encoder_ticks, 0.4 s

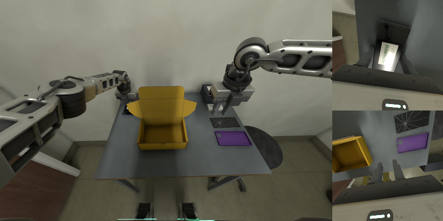R joints 103 52 -104 116 -84 84 -119, 393 -201 999, -1 0 -100, 3 -100 0, 28. L joints 76 11 -108 24 -77 65 -170, 618 224 813, 7 0 -100, -5 -100 0, 72. Torso joints 442. Base. Head 0 48. Camera 118 0 1313, 67 0 -74, 0 -100 0
3224,2639,868,3364,1096,3005,690,28,2915,2178,814,2320,1176,2790,110,72,442,0,0,2048,2047,2593

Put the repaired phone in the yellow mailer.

3224,2638,868,3364,1096,3005,690,28,2997,2269,798,2510,1155,2817,237,69,442,0,0,2048,2047,2593
